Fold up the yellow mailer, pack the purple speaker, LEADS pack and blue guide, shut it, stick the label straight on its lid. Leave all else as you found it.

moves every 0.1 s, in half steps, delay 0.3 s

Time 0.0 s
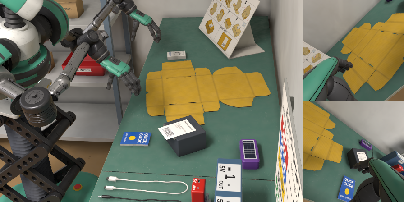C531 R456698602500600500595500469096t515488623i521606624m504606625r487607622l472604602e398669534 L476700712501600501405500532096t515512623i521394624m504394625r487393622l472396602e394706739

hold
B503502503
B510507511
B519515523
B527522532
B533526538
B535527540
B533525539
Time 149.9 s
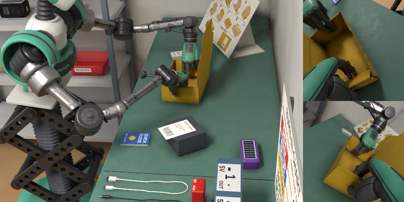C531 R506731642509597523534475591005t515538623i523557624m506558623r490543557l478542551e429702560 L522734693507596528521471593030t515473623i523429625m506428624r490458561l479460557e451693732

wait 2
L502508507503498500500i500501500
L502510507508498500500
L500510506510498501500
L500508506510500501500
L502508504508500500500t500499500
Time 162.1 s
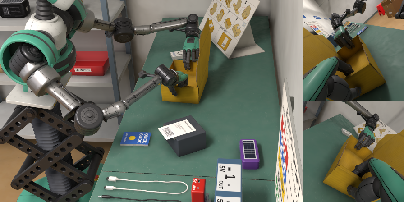C531 R505731642510597523534475591005t515538623i524557624m506558623r490543556l478542551e429702561 L523732695498595470523529593010t516469624i523445624m508443624r489456557l478459551e452694731

R503506500t502510496i498495498m499494497 L500530497505500510500t500496499m500501499r500499500l500500499
R503500500497500503500t500502500i500499500m500499500 L500520497507500510500t500499500i500499500m501500500r500501501l500500501
R503494500496500504500t500499500i500501500m500501500 L500508497512500508500t500501500m500499500r500501501
R503490500494500503500t500498500i501501500m500501500 L500498497513500507500t500502500i500497500m500498500e502492507
R501478499496500502500t500500499i500500499m500500499e510482495 L499480499512500505500t500500499i500499500m500499500r500500502
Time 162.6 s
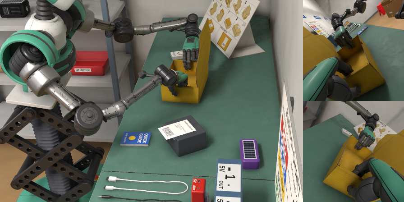C531 R505731642510597523534476591005t515538623i524557624m506559623r490543556l478542551e429702561 L523732695498595470522529593008t516467624i523444625m506443625r490457559l478460555e451694731

R500456497t500500499i500500499m500500499e512474492 L499454501509500502500t500501500i500499500m500499500
R498436493499500501500t500494500i500505500m500506500r500500501l500500501e514470491 L500432506t500505500i501493500m500494500r500500502l501500501
R494432489499500501500t500485501i500514501m500515501r500498504l500499504 L500428511503500500500t500511500i501487500m500488500r500502503l500500502
R494434483t500492501i499509501m500509501r500499503l500499503 L504432517503500500500t500504500i500495500m500495500
R494438480499500501500t500491501i499509501m500509501r500498506l501498505 L507436522t500506500i500493500m500493500r500501503
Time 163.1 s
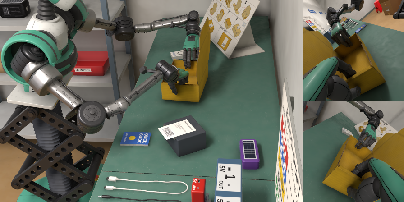C531 R506726641508598519534480592010t515535623i524559624m506560623r490543556l478542551e431699560 L523728695496598479522522595011t515468624i523442625m507441625r490458560l478460556e452692733

R493442475t500490500i499509500m500509500r500499505l500500503 L507442528t500509500i500491500m500491500l501500501
R490444469t500485500i500514500m500514500r500500504l500500503 L508444532501500501500t500515500i500485500m500485500r500500502
R490454469t500483500i500516500m500516500r500500502l500500502 L507454531t500518500i500483500m500483500
R495474482m500510500r500500502 L505474518i500486500m500487500r500500501l500501501
Li500492500
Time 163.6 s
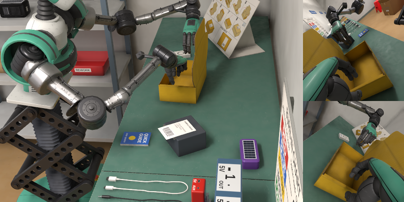C531 R504710637507598518535481592038t515522624i524573625m506575625r490541562l478540556e433693556 L524711700496598480521520596033t515478624i524430625m507429625r490460564l478460559e454685734

Ri500502500m500500501l501500501 L500500500
Rt500499500r500499501
R497500500
Rt500499500i500502500m500501500
Rt500494501i499507501m499504500r500497508l500500502
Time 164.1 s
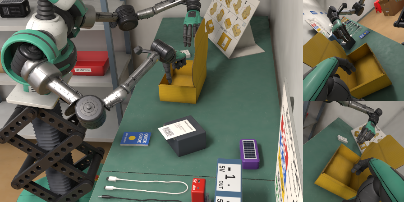C531 R503704633507598518535481592070t515505624i524589625m506590625r490541565l479540558e433690554 L525704704496598481521519596069t515495624i524411625m507411625r490460566l478461560e456680734

Rt500489500i498511500m499510500r499505533l501497520
Rt500486499i497510500m498514500r496538554l498515543
Rt500489498i498510498m498513499r499564546l493549545
R500500500r501554523l490563524
Ri500503499r498530502l495545504
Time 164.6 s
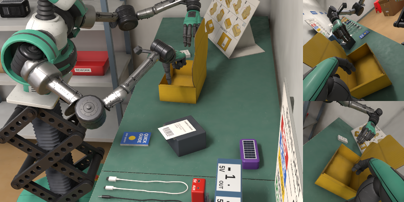C531 R503704633507598518535481592086t515496625i522598626m506596626r488538587l480536570e433690554 L525704704496598481521519596069t515496624i524411625m507411625r490460566l478461560e456680734

Rm500501500r499514498l500521495
R499498499t500501500i500499500m500497500r498503498l501504499
R484492485497512500500t500505501i500496501m500494500r499498499 L493500496e492502514
R465482465496526502500t500507501i500494501r500496500 L484500491e485508522
R453474451494534503500t500505501i500496501m500499500r500498500 L478500488e481512523
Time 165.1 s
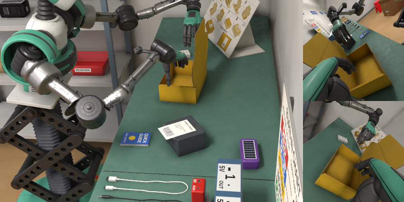C531 R503704633507598518535481592096t515488623i521606624m504606625r488603622l472600605e433690554 L525704704496598481521519596069t515496624i524411625m507411625r490460566l478461560e456680734

R450470448494536503500t500510502i500494501m500498501 L478498485e482512519
R448474450494536503500t500501500i500498500m500497500 L477500487
R451476452494536503500m500497500 L480502487500500500500
R466482466497524503500 L486500492
R485492484499512501500
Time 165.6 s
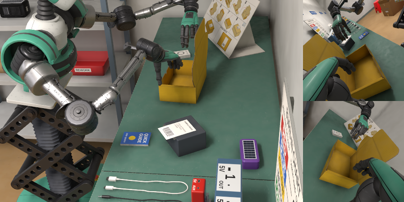C531 R495699625509599513553484583090t515496625i521599626m504601625r487599622l472599605e425689544 L522704702496598481521519596069t515496624i524411625m507411625r490460566l478461560e453682739

R497500497
hold
hold
B502498503
B508493512
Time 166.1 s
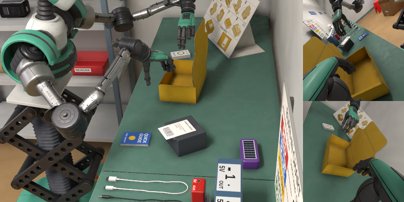C531 R488696618510599509568487573088t515495624i521598625m504599625r487599622l472599605e418687537 L519705700496598481521519596069t515496624i524411625m507411625r490460566l478461560e451685741

B516485525
L504502496 B522480534
B521480533
B514487522
hold
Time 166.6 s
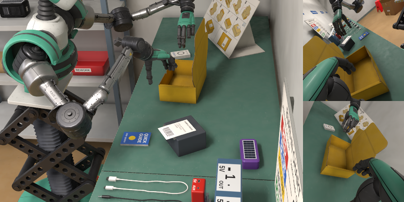C531 R491695619509599509565487575088t515495624i521598625m504599625r487599622l472599605e425687536 L519704703497598481518519596069t515496624i524411625m507411625r490460566l478461560e450684740

hold
hold
hold
hold
hold
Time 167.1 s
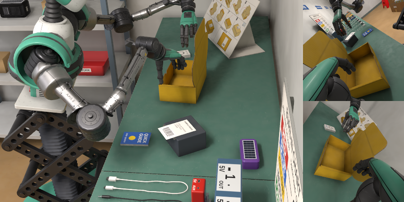C531 R499696620508599510560487579088t515495624i521598625m504599625r487599622l472599605e437687533 L521705705498598481512519597069t515496624i524411625m507411625r490460566l478461560e449685739

hold
hold
R526502469497518500500
R553508437494538503500
R567510418494546503500
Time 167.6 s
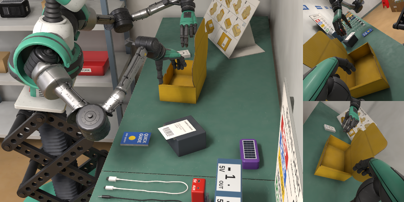C531 R499696620508599510560487579088t515495624i521598625m504599625r487599622l472599605e437687533 L521705705498598481512519597069t515496624i524411625m507411625r490460566l478461560e449685739

R566510422494544503500
R566510422493542502500
R565512424493540502500
R563514425493538502500
R563516425494534500500
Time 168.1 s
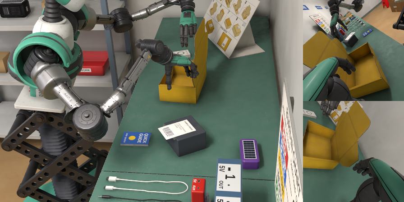C531 R512698604508600503582491557088t515495624i521598625m504599625r487599622l472599605e436684531 L521705705498598481512519597069t515496624i524411625m507411625r490460566l478461560e449685739

R562518427494532500500
R562520427494530500500
R561520428496528502500
R561522428496524502500
R559524430496522499500
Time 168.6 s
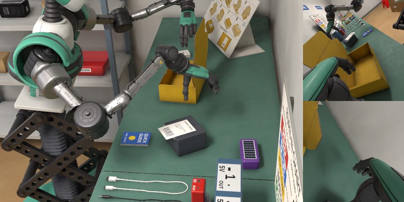C531 R528702585506600496595495530088t515495624i521598625m504599625r487599622l472599605e438683532 L521705705498598481512519597069t515496624i524411625m507411625r490460566l478461560e449685739

R559524430496522499500
R559522430496522499500
R559522430497522500500
R559524430496522502500
R559524430494522500500
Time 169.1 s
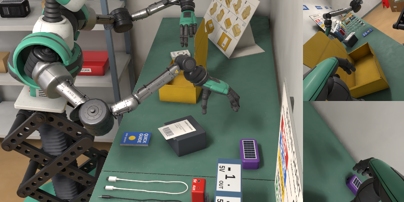C531 R542708566503600492600497510088t515495624i521598625m504599625r487599622l472599605e442683536 L521705705498598481512519597069t515496624i524411625m507411625r490460566l478461560e449685739

R559524430496520499500
R555522434496520499500
R536514457
hold
hold
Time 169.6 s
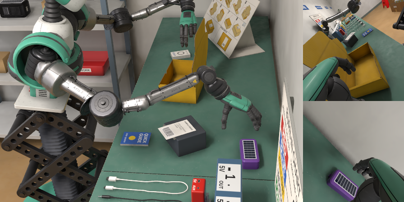C531 R556714550500599489600499493088t515495624i521598625m504599625r487599622l472599605e449680543 L521705705498598481512519597069t515496624i524411625m507411625r490460566l478461560e449685739

hold
hold
hold
hold
R503498500
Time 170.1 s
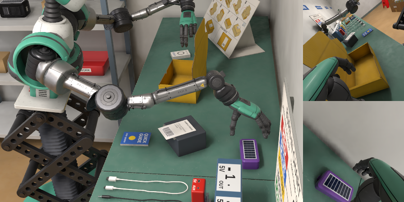C531 R560716545500599488599498487088t515495624i521598625m504599625r487599622l472599605e452678547 L521705705498598481512519597069t515496624i524411625m507411625r490460566l478461560e449685739

hold
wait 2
R501522501
R501544501
R501562501
R504558501e499514507
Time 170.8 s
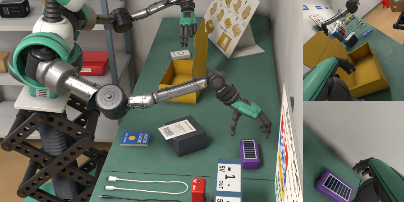C531 R561716545500599488599498487088t515495624i521598625m504599625r487599622l472599605e453678547 L521705705498598481512519597069t515496624i524411625m507411625r490460566l478461560e449685739

R501560501500498500500e500512508
R501554501
R501540501
R501524501
R500512500
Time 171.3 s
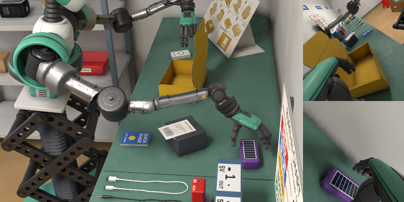C531 R561729545500599488599499488088t515495624i521598625m504599625r487599622l472599605e453681549 L521705705498598481512519597069t515496624i524411625m507411625r490460566l478461560e449685739

R499510499
R500506500
hold
hold
Rt500504500i500497500m500497500r500497500
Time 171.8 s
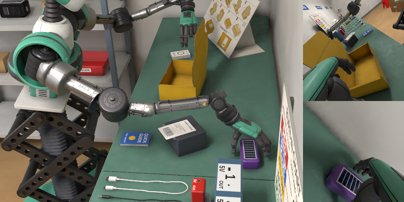C531 R561736545500599488599499488088t515495624i521598625m504599625r487599622l472599605e453683551 L521705705498598481512519597069t515496624i524411625m507411625r490460566l478461560e449684739

Rt500506500i500495500m500495500r500495500l500498501
Rt500506500i500495500m500495500r500495500
Rt500506500i500495500m500495500r500495500
Rt500506500i500495500m500495500r500495500l500497501
Rt500506500i500495500m500495500r500495500
Rt500505500i500495500m500495500r500495500
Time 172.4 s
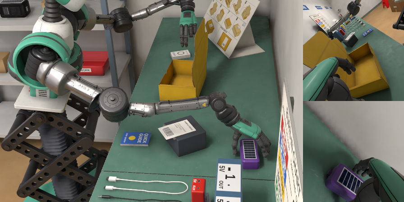C531 R562736545500599488599499488077t515501624i521593625m504594625r487594622l472598606e453683551 L521705705498598481512519597069t515496624i524411625m507411625r490460566l478461560e449684739

Rt500505500i500495500m500495500r500495500l501496502
Rt500505500i500495500m500495500r500495500l501491502
Rt500505500i500495500m500495500r500495500l501489502
Rt500504500i500495500m500495500r500495500l500493501
Rt500499500i500495500m500495500r500495500l500495500
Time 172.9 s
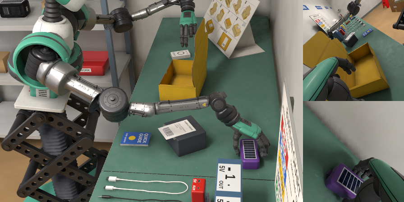C531 R562736545500599488599499488062t515509624i521585625m504586625r487586622l472593608e453683551 L521705705498598481512519597069t515496624i524411625m507411625r490460566l478461560e449684739

Ri501500500m500499500r500495500l500495500
Rt500509500i500497500m500499500r500498500
Rt501520498i500493499m500498499
Rt501526496i499488498m500495499r500497500
Rt501523496m500494499
Rt501523496i500486498m500492499l500498500
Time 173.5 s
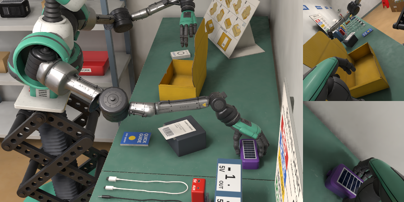C531 R562736545500599488599499488055t515511624i521581626m504581625r487580622l473579609e453683551 L521705705498598481512519597069t515496624i524411625m507411625r490460566l478461560e449684739

Rr501495499
hold
Rt500523496
hold
R496488502
R492466506
R486448512500498500500
R480442519500496500500
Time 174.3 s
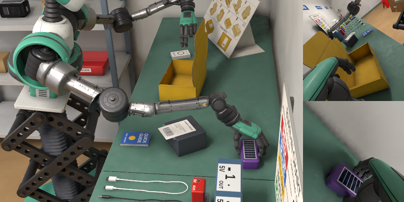C531 R562736545500599488599499488053t516513624i521580625m504581625r488580621l473577609e453683551 L521705705498598481512519597069t515496624i524411625m507411625r490460566l478461560e449684739

R471448528500494500500
R462452536500492500500
R454458544500490500500
R443462553501488501500
R436466561501486501500
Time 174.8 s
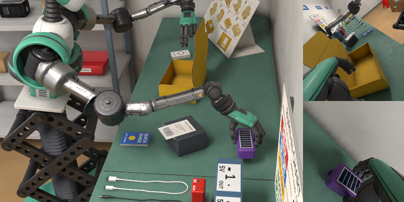C531 R558726549501599488600498491053t516513624i521580625m504581625r488580621l473577609e449683545 L521705705498598481512519597069t515496624i524411625m507411625r490460566l478461560e449684739

R430468564501486501500e467500465
R428472567500486503500
R426472568500486503500
R426472571500484503500
R428470569501484501500
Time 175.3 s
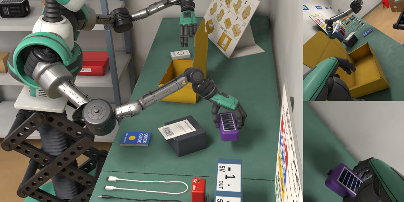C531 R542716564503599488600497502053t516513624i521580625m504581625r488580621l473577609e440685535 L521705705498598481512519597069t515496624i524411625m507411625r490460566l478461560e449684739

R428472569501486501500
R426470568501486501500
R428470569500484503500
R431472569499484501500
R435476573500482500500
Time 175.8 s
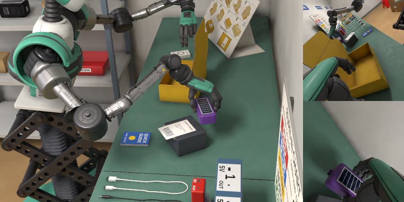C531 R526710579504599488599498513053t516513624i521580625m504581625r488580621l473577609e435685531 L521705705498598481512519597069t515496624i524411625m507411625r490460566l478461560e449684739

R439480575501480501500e512498508
R445482577500476503500t499524496r500496500
R451484577500474503500
R461490581501472501500
R472500580500468500500
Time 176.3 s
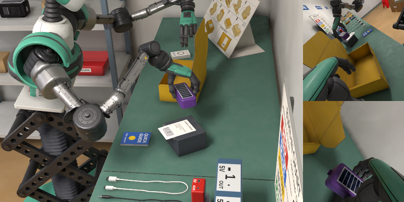C531 R508703599506599489596498529053t516513624i521580625m504581625r488580621l473577609e437685532 L521705705498598481512519597069t515496624i524411625m507411625r490460566l478461560e449685739

R482504581500464500500
R491506581500464500500
R495508579500464500500
R499510578500464500500
R503512573501464501500
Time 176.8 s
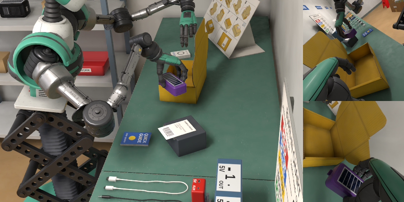C531 R501702617508599490586499552053t515513624i521580625m504581625r488581622l473577609e442687539 L521705705498598481512519597069t515496624i524411625m507411625r490460566l478461560e449685739

R510512572503466500500
R516514569501466499500
R520514567501466499500
R525516564500466500500
R531518561500466500500
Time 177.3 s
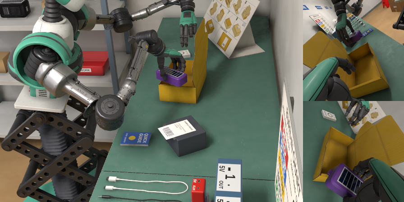C531 R501705637509599493566499575053t515513624i521580625m504581625r488581622l473577609e449689550 L521705705498598481512519597069t515496624i524411625m507411625r490460566l478461560e449685739

R535520559501466499500
R538522559501468499500
R532516545501474499500
R517506523
hold
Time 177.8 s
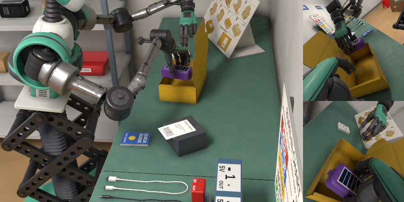C531 R509711654511599496538499593053t515513624i521580625m504581625r488581622l473577609e457689566 L521705705498598481512519597069t515496624i524411625m507411625r490460566l478461560e449685739

R499498499
hold
hold
R500498500
Li500499500
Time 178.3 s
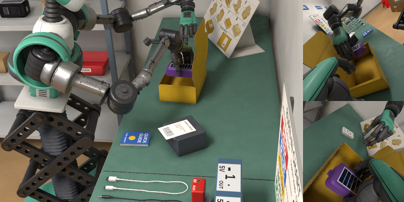C531 R512712659512599498530499596053t515513624i521580625m504581625r488581622l473577609e458688570 L521705705498598481512519597069t515496624i524411625m507411625r490460566l478461560e449685739

Lt500504501i499495501m499497501r500501505l501500501
Lt500510500i498489500m499491501r499499525l501502514
Lt500514499i498489500m498486500r498474550l499490538
Lt500512498i498489498m498486499r496443550l494459546
Lr499441530l492438529
Lm499496500r499456507l494448507
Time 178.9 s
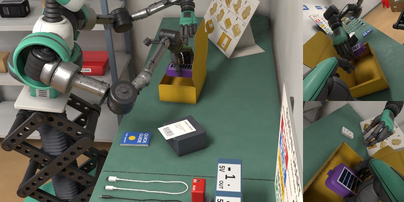C531 R512712659512599498530499595053t515513624i521580625m504581625r488581622l473577609e458688570 L521705705498598481512519597083t515502625i522403626m506405626r489462581l479464568e449685739

Lr501483498l499472495
Lt500501500r500491498l501491496
Lr500496499l500495497
hold
hold
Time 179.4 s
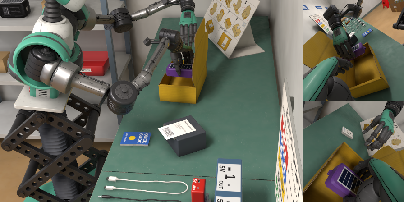C531 R512712659512599498530499595053t515513624i521580625m504581625r488581622l473577609e458688570 L521705705498598481512519597096t515512623i521394624m504394625r488396622l472400605e449685739

R499512499
R499530499e495508493
R499554499
R500568500
R500578500
R500576500
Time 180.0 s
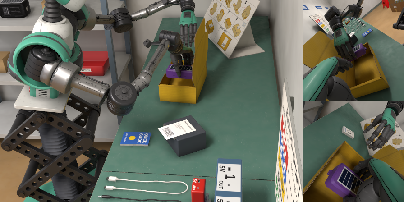C531 R512716659512599498530499595053t515513624i521580625m504581625r488581622l473577609e457690569 L521705705498598481512519597096t515512623i521394624m504394625r487393621l472399604e449685739

R500554500
R500528500
R500512500
R499510499t499518497i500490499m501495499r500497499
R499508499t500506500i500497500m500498500r500499500
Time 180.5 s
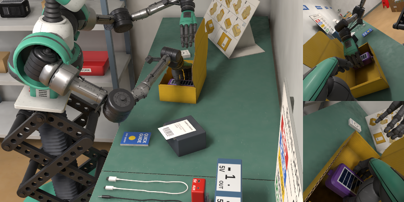C531 R512733659512599497530499595053t515513624i521580625m504581625r488581622l473577609e454696569 L521705705498598481512519597096t515512623i521394624m504394625r487393621l472399604e449685739

Rt500499500i500501500m500501500r500501500l500501500
Rt500499500r500501500l500502500
Rt500499500i500502500m500502500r500502500l500503500
Rt500498500i500502500m500503500r500503500l500503500
Rt500494500i500506500m500506500r500506500l500507500
Rt500491500i500509500m500509500r500509500l500512499
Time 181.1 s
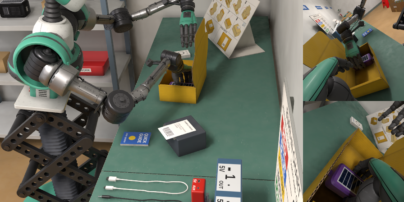C531 R512735659512599498530499595058t515510624i521582625m504583625r487582622l473580609e453697569 L521705705498598481512519597096t515512623i521394624m504394625r487393621l472399604e449685739

Rt500493500i500507500m500507500
hold
R500494500m500501500l500502499 L499500501t500497501i500507501m500503500r500503500l500503502
R500470500 L498504509t500495501i500509501m500505500r500505500
R497442500 L495508520i500507501m500505500r500505500
R496426499t500501500 L494510527t500495501m500505500r500505500
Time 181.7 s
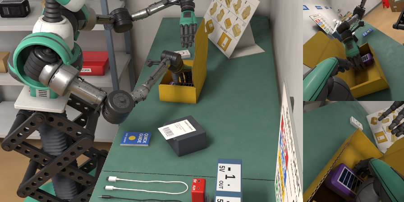C531 R512735659512599498530499595075t515502625i521591625m504592625r487592622l473592608e453697569 L521705705498598481512519597096t515512623i521395624m504394625r487393621l472399604e449685739

R493426493500502500500 L494510530t500495500m500505500r500505500
R488432486500504500500 L493512531501498501500t500493501i500503500m500501500
R481438477500506500500 L492514536503496500500t500498500i500501500m500502500
R467448465499512501500e496482461 L490518543504494501500
R458456451499516501500 L489520550504492501500i500498500
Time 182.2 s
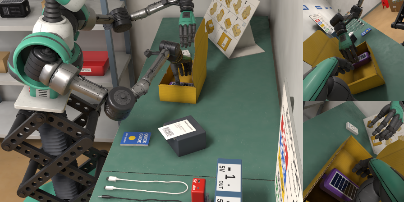C531 R512721658512599498531498595074t515502625i521591625m504592625r487592622l473590609e455692567 L520707711498598481512519597087t515504624i521403625m504402625r488401621l472402606e448685741

R451464444499518501500 L489522553506492503500
R451468441501518501500 L491522554506490503500
R452472440501520501500 L494522554506490503500
R452476437499522501500 L494524554506488503500
R452478434499524501500 L494524554509488502500
